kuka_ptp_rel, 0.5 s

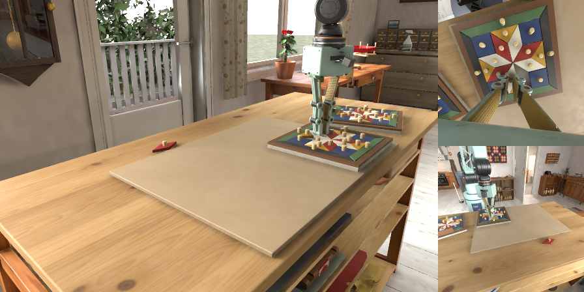R joints -17 31 128 0 21 -140, 584 174 888, 0 0 -100, 39 92 0, 11. Torso joints 84. Camera 152 1123 1198, 63 -70 -35, -75 -67 -2

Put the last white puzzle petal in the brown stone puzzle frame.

PTP_REL {A1 0.19, A2 0.20, A3 -0.08, A4 0.01, A5 -0.13, A6 -0.19}
GRIP(0.0)
